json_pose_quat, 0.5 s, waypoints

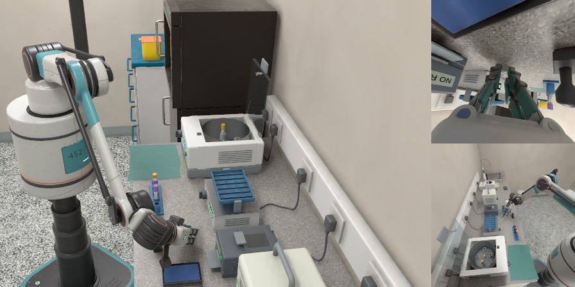R 727 -63 948, -10 76 -64, -99 -13 1, 16. Camera 1344 -856 1863, -48 72 -51, 82 57 4
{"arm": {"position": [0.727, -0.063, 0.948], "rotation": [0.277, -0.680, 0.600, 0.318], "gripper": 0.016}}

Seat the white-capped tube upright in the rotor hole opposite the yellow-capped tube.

{"arm": {"position": [0.683, 0.040, 1.074], "rotation": [0.032, -0.777, 0.592, 0.208], "gripper": 0.012}}
